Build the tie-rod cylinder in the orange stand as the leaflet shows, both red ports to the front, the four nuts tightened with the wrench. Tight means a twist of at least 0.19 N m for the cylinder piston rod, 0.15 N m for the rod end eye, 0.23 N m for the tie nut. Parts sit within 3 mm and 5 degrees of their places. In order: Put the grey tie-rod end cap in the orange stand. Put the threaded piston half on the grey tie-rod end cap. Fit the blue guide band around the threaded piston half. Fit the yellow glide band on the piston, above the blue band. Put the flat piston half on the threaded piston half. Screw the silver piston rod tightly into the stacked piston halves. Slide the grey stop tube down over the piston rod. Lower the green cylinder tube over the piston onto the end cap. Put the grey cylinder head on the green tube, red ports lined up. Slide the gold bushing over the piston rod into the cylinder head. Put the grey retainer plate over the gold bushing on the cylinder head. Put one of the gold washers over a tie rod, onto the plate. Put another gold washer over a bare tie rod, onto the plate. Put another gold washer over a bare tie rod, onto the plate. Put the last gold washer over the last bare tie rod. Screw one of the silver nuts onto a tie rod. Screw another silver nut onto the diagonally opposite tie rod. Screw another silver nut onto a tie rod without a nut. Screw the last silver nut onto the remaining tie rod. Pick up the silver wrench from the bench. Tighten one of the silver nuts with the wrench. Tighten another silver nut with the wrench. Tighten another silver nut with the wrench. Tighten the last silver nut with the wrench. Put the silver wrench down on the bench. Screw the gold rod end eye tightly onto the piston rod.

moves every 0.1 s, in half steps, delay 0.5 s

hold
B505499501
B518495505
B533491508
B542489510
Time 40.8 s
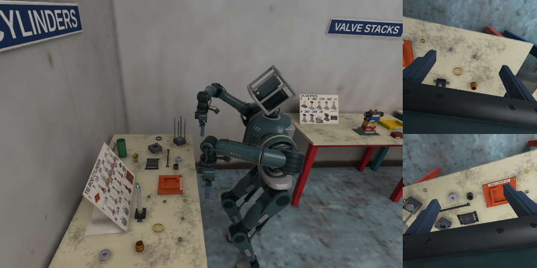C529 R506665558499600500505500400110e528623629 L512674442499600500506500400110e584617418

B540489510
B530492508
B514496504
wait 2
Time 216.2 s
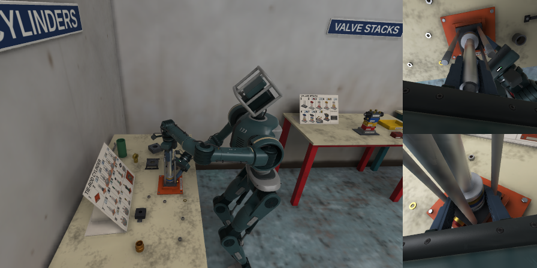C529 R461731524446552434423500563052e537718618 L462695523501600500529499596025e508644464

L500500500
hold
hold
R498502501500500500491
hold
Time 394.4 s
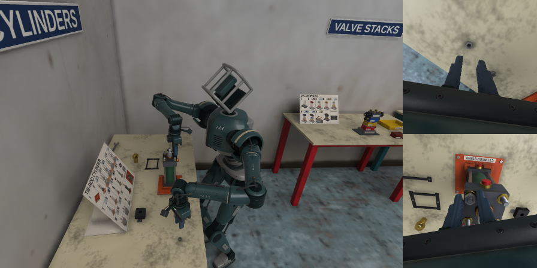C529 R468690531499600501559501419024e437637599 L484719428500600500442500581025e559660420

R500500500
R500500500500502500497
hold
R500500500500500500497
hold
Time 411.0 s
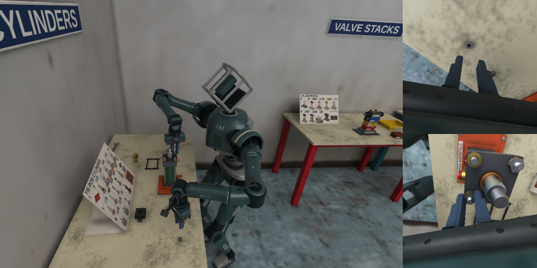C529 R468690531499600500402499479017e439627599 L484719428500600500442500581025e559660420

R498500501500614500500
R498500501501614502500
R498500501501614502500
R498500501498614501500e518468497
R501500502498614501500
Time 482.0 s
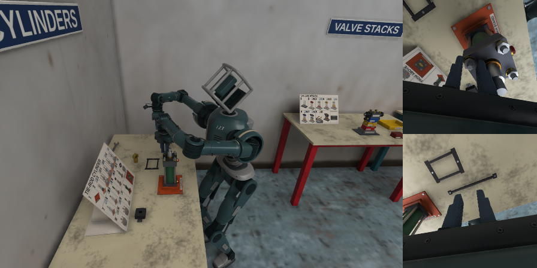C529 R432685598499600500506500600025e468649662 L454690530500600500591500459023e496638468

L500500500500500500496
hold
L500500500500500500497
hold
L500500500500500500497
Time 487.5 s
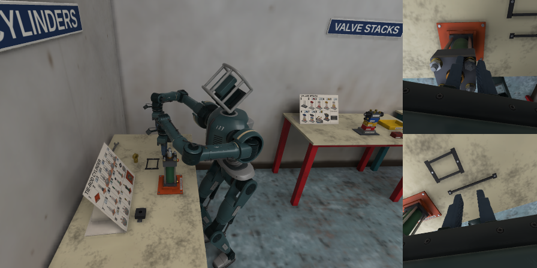C529 R432685598499600500506500600025e468649662 L453690530500600501493499600023e495647467

L502500499500384500500
L502500499499386498500
L503500501499386498500e501488502
L501500502500386500500
L500500500500386500500
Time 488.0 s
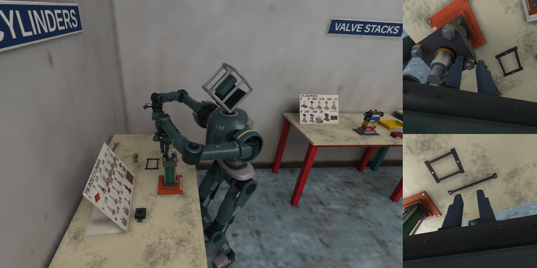C529 R432685598499600500506500600025e468649662 L454690529499600500408499540023e495645467

L500500500500386500500
L500500500500386500500
L501500502500386500500e501488502
L501500502500384500500
L501500502500384500500
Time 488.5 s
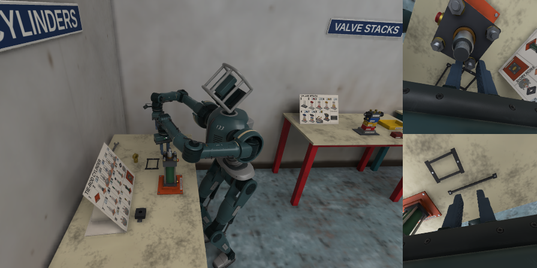C529 R432685598499600500506500600025e468648662 L454690529499600499422499437023e495644467

L500500500500386500500e504488498
L498500501500386500500
L498498501500386500500
L500498500500394500500
L500500500500434500500e502490499
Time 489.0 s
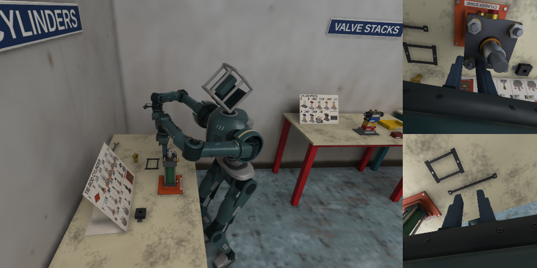C529 R432685598499600500506500600025e468648662 L454690530500600499520499402023e496642467

L500502500500476500500
hold
hold
L500500500500502500497
hold
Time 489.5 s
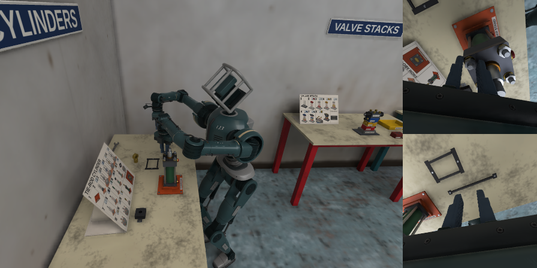C529 R432685598499600500506500600025e468649662 L454690530500600500592500460023e496639468

L500498500500500500497
hold
L500500500500500500497
hold
L500500500500508500500
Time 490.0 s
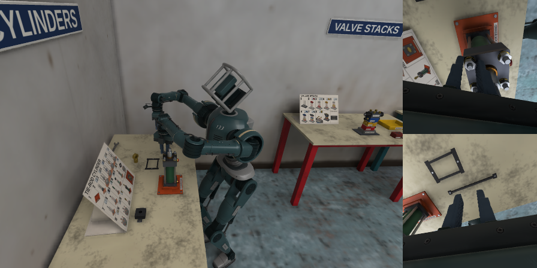C529 R432685598499600500506500600025e468648662 L454690530500600500595500469020e496638468

L500500500500548500500
L500500500500592500500
L500500500502610499500e499510498
L500500500502614499500
L500500500500616500500
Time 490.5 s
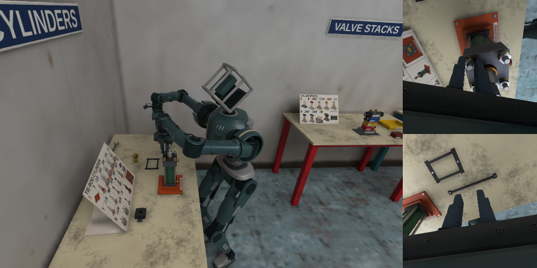C529 R432685598499600500506500600025e468648662 L454690530500600500595500469016e496638468

L500500500500616500500e501506497
L500500500500614500500
L499500498500614500500
L499500498500614500500
L499500498500614500500e498506501
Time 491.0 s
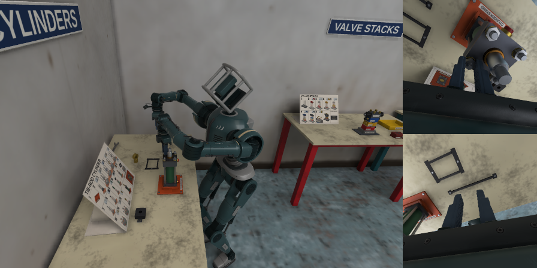C529 R432685598499600500506500600025e468648662 L454690530500600499524499403016e495642467

L499500498500616500500
L497500499500616500500
L498500501500614500500e501504497
L498500501500614500500
L498500501500614500500
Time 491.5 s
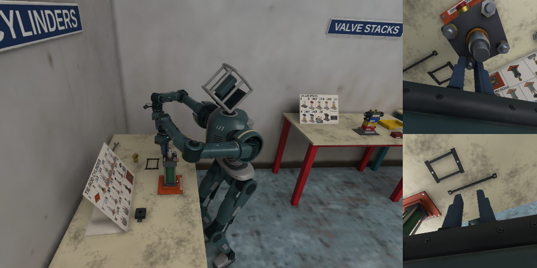C529 R432685598499600500506500600025e468648662 L454690529499600499425499433016e495644467

L498500501500614500500
L498500501500616500500e500502500
L498500501502616499500
L498500501502614499500
L498500501500614500500e500504500
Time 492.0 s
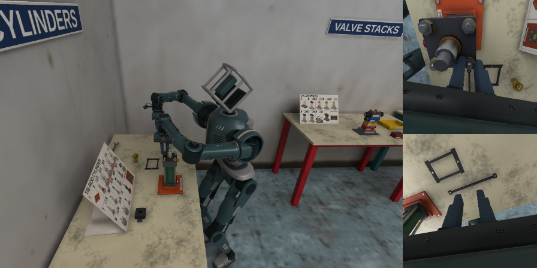C529 R432685598499600500506500600025e468648662 L454690529499600499407499536016e495646467

L498500501501614502500
L499500503501614502500
L499500503500616500500e499502503
L499500503500608500500
L498500501500566500500
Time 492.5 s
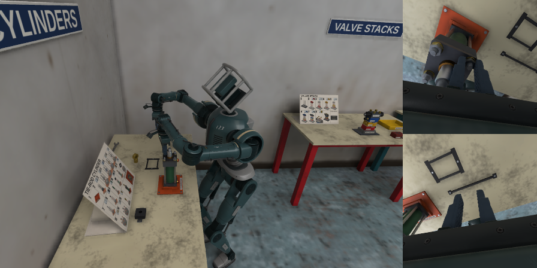C529 R432685598499600500506500600025e468648662 L454690529500600500478500598016e495648467

hold
hold
L498500501503500501500
hold
hold
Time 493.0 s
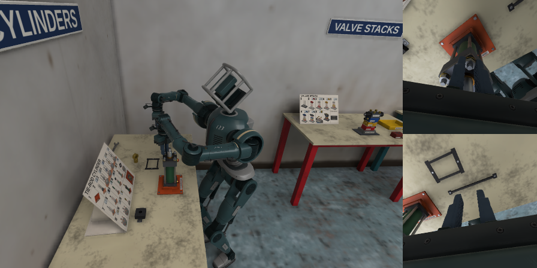C529 R432685598499600500506500600025e468648662 L454690530500600500573500568016e494649468

L498500501500498500507
hold
hold
hold
L502500499500492500500
